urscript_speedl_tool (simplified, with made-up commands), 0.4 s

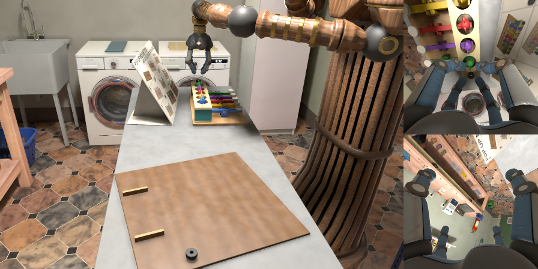R -201 -2 1274, -55 82 -17, 26 -3 -97, 195, tips 0 -110 179, 109 0 179, 0 109 179, -109 0 179. L -4 440 1536, -1 100 0, -72 0 -69, 39, tips 0 29 179, 29 0 179, 0 -30 178, -29 0 178. Base. Camera 611, 1 46 89, 100 -3 0

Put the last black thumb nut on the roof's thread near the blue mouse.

right: speedl(in_tool([0.000, 0.001, 0.000, 0.00, 0.00, 0.00]), a=5)
right: rq_move(0)
right: set_thumb([0.000, 0.000, 0.000])
right: set_index([0.000, 0.000, 0.000])
right: set_middle([0.000, 0.000, 0.000])
right: set_ring([0.000, 0.000, 0.000])
left: speedl(in_tool([0.216, 0.211, 0.016, 0.00, 0.00, -0.03]), a=5)
left: rq_move(204)
left: set_thumb([0.000, 0.000, 0.000])
left: set_index([0.000, 0.000, 0.000])
left: set_middle([0.000, 0.000, 0.000])
left: set_ring([0.000, 0.000, 0.000])
set_base([0.000, 0.000, 0.000])
